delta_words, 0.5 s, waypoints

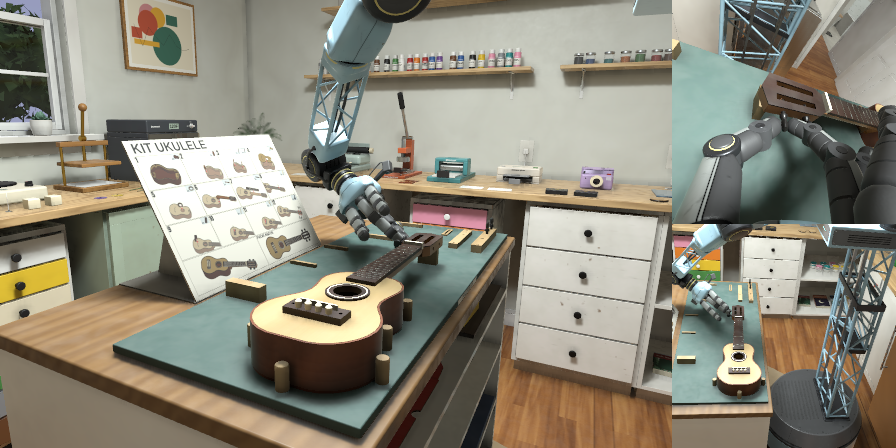R 131 239 939, 58 50 -65, -50 -41 -76, 5, tips 0 -15 176, 30 117 163, 0 13 178, -30 114 166. Base. Camera 307, 0 22 98, 100 -1 0

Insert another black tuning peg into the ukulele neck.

R right 3 near 1 tipaway 0 close 5t500503499i500500500m500496499r500506495
